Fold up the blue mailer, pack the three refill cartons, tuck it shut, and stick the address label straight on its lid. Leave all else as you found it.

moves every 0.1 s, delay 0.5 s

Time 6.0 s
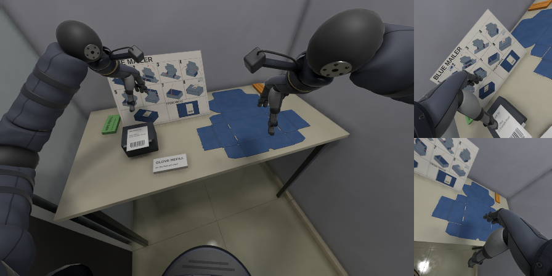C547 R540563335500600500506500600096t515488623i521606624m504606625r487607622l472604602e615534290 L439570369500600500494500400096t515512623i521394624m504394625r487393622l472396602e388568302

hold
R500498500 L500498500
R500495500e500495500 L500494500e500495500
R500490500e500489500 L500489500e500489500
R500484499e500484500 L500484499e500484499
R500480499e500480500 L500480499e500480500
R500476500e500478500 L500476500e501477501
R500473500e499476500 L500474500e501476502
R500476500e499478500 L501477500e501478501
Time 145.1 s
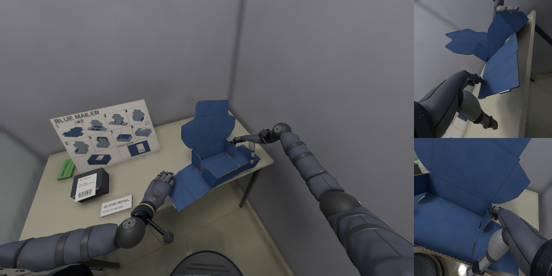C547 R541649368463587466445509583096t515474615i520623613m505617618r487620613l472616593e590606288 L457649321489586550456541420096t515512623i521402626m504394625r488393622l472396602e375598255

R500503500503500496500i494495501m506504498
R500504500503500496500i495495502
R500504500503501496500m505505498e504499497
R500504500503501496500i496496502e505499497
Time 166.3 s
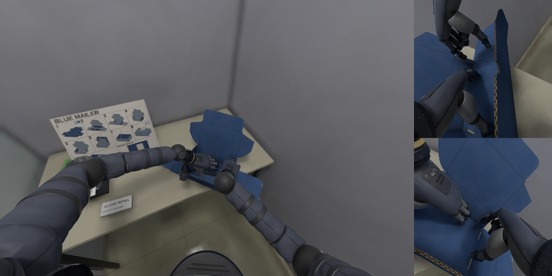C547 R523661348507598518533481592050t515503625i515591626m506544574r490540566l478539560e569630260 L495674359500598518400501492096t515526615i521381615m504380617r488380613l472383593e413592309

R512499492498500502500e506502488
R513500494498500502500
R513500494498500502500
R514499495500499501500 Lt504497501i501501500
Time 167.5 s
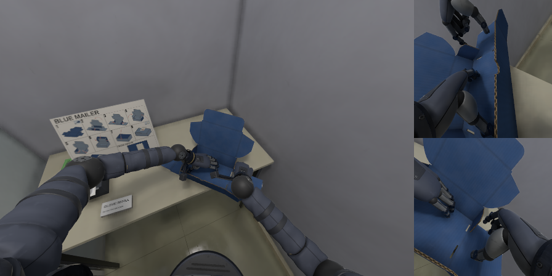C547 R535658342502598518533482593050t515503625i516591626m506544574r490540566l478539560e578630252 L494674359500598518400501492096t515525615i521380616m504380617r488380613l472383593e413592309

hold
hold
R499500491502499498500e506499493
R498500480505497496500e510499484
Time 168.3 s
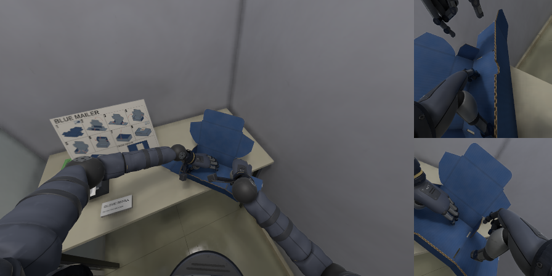C547 R529646339498597526525476594050t515503625i516591626m506544574r490540566l478539560e580630250 L495674359500598518400501492096t515526615i521381615m504380617r488380613l472383593e413592308

R500528494503499499500e505498487
R503530500502500499500e504498493
R506527505502500499500
R509520510503500500500 Lm500501500
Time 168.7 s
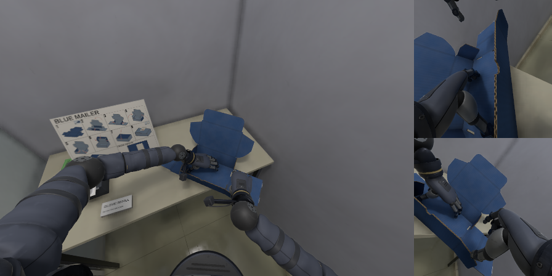C547 R527647325505593535517464592050t515503625i516591626m506544574r490540566l478539560e584630241 L494674359500598518400501492096t515526615i521381615m504380617r488380613l472383593e413592309

R512510515504499500500
R513501519505497500500
R510495522505494500500 Lt504497501
R505492523506491501500 Lm501501500
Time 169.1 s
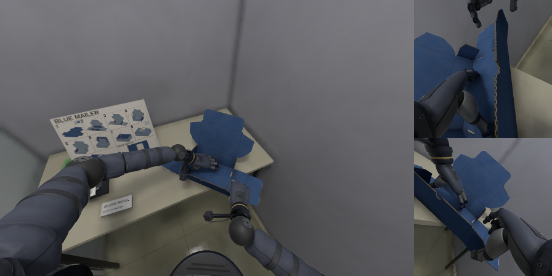C547 R528658323507592540515460590050t515503625i516591626m506544574r490540566l478539560e587629234 L495673359500598518400501492096t515526615i521381616m504380617r488380613l472383593e413592309

R500490524506489503500i499500500
R495490524504488505500e515491519 Li501500500
R490492523500489507500t500503500e512491524
R486494522496490508500t500504500
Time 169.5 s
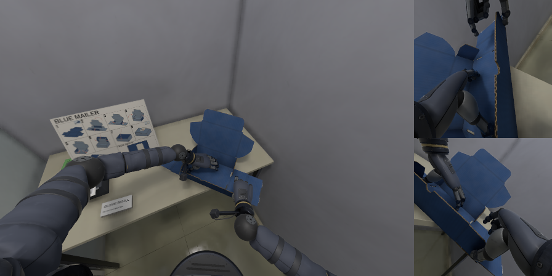C547 R532662330506589546512454588051t515502625i516591626m506544574r490540566l478539560e590627235 L495674359500598518400501492096t515526615i521381616m504380617r488380613l472383593e413592309

R483496520491492509500
R481499518487496509500t500504500
R479502514484501508500t501504500 Lt503497501
R480505510482506506500 Lm501500501
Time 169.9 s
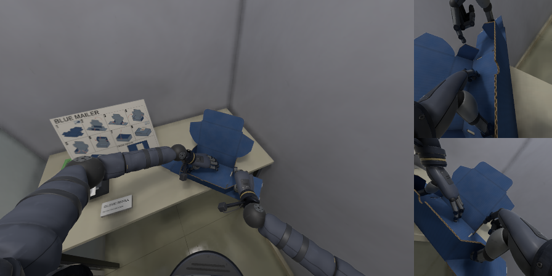C547 R531658340493585552500448586053t515500624i515592626m506544574r490540566l478539560e596623242 L495673359500598518400501492096t515526615i521381616m504380616r488380613l472383593e413592309

R481507504481512505500
R483508499481516503500t502501500e468509519 L499505498t502498501i501501500
R486508494483518502500 Lm500501501
R489508492486517502500
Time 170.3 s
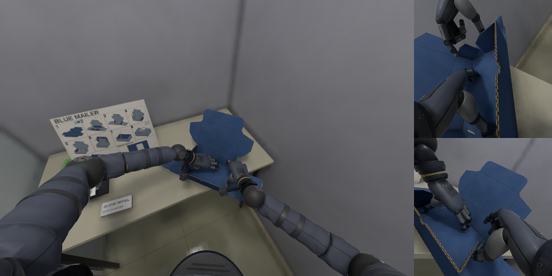C547 R523657348478590537499461592050t514503624i515591626m506544574r490540566l478539560e598621254 L494674359499598518400501492096t516526615i521380616m504380616r488380613l472383593e413592309

R493506493492512502500t502498501
R497503497496506501500 Lt502498501i500501501
Lm500501501
Rt501498500
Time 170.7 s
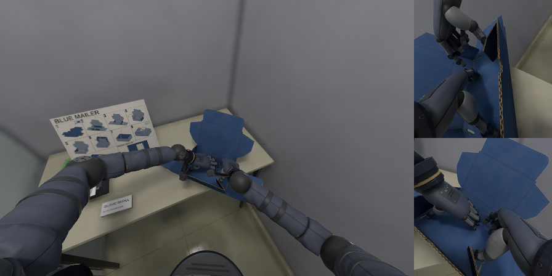C547 R515660348476596516519489598048t514505624i515591626m506544574r490540566l478539560e587623264 L494673359500598518400501492096t516525615i521380615m504379617r488380613l472383593e413592309

R500501500
Rt500497499
Lt502499501
hold
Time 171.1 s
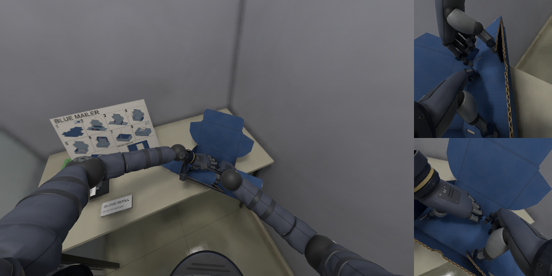C547 R513662345475597508533500594049t516504625i515591626m506544574r490540566l478539560e578626265 L495673359500598518400501492096t515526615i521381616m504380617r488380613l472383593e413592309

hold
hold
Li499500500
Rt499498500 Li500499500m500501500
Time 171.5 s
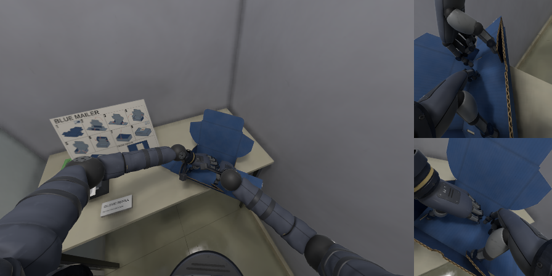C547 R513662345475597508533500594050t516503625i515591626m506544574r490540566l478539560e578626265 L495673359500598518400501492096t515526615i521381616m504380617r488380613l472383593e413592309

Li500499500
Rt499499500 Li501500500
hold
R500500501t499502499i500497497
R502499503502497499500t501508493i501489485
R504497505505493499500t501513484i501488483
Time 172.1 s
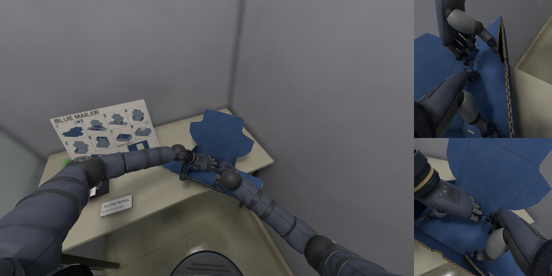C547 R513662345475597509533500594051t516502624i515591626m506544574r490540566l478539560e578626265 L495673359500598518400501492096t515526615i521380616m504380617r488380613l472383593e413592309

R507495507509488498500t501513492i500494498m500500499
R511493507513484498500t500516495i501489500m500500497r500500498l501500498 Li500501500m501501501
R513493505515483498500t501521492i503479492r500500497l501500497
R514493502516485498500t502523488i505475483m500500497r500500497
R514494499515489497500t502518488i504483486m500500497r500500497l501500497e525491486
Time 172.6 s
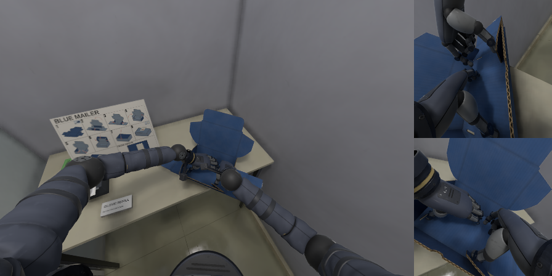C547 R513662346476597509532499595045t515505623i515586622m506544574r490540566l478539560e579626265 L495673359500598518400501492096t515526615i521380616m504380617r488380613l472383593e413592309

R512495496513493497500t499481501i497519503m500500502r500500502l500500502e518494485
R511498495511497497500i496524507m500499503r500500502l500500502e511498483
R511499494510499496500
R511498493508500496500m500500502r500500502l500500501
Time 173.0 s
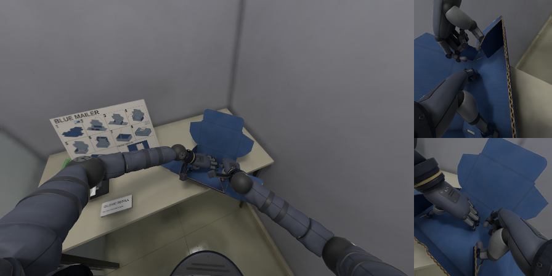C547 R517659349476595521510481598016t516525612i516569613m506544572r490540564l479539558e589623263 L495673359500598518400501492096t515526615i521381615m504380617r488380613l472383593e413592309

R511498492507502496500 Li500500501
R510498491506504496500 Lm500500501
R508498490505504495500
R507495491503503495500
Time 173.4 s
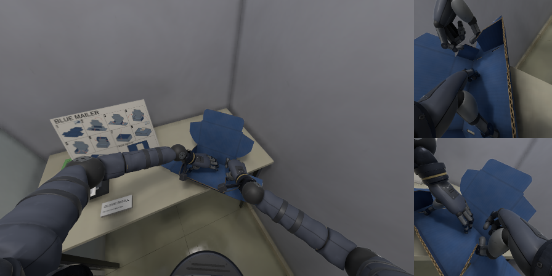C547 R523656348477590537497461592019t516524607i517571608m506543572r490540564l479539558e598620256 L495674359500598518400501492096t515526615i521381615m504380617r488380613l472383593e413592309

R505492491500500494500
R500489493497493493500 Lm501500500
R494487496494486493500
R487487502493481493500 Li500500499
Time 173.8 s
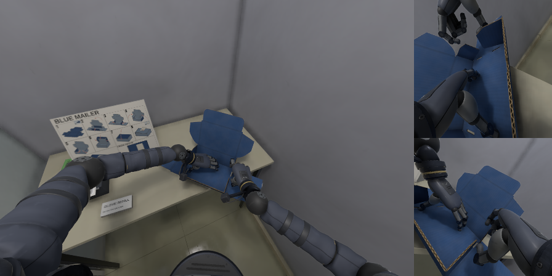C547 R528655344484587547497452587031t516515608i516579608m506543574r490540566l479539559e599621248 L495674359500598518400501492096t515526615i521381616m504380617r488380613l472383593e413592309

R482490507494478493500
R479495511497477494500
R480499514499479495500e505479536
R484500512500484496500 Lm500500499
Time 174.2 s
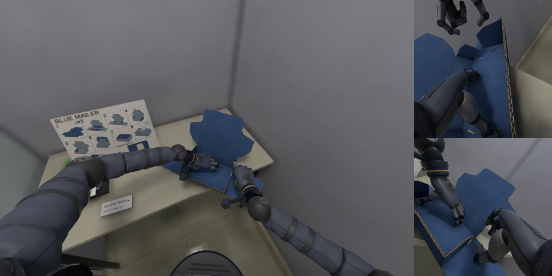C547 R530652340491587548490451587032t516515608i516579608m506543574r490540566l479539559e602619247 L495674359500598518400501492096t515526615i521381616m504380617r488380613l472383593e413592309

R490500508500489498500
R495501504
Li500500501
Lm500500501
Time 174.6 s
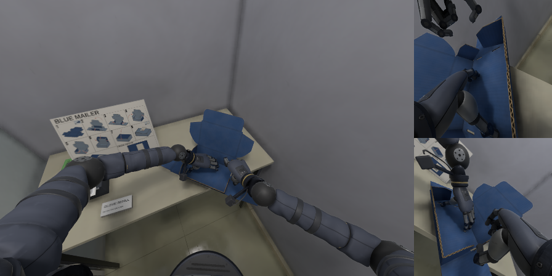C547 R523648342487592538459460582032t516515608i516579608m506543574r490540566l479539559e608611261 L495674359500598518400501492096t515526615i521380615m504380617r488380613l472383593e413592309

Li500501501
Lt502498501m501500501
R499504500
R499508499500499500500 Li501501500
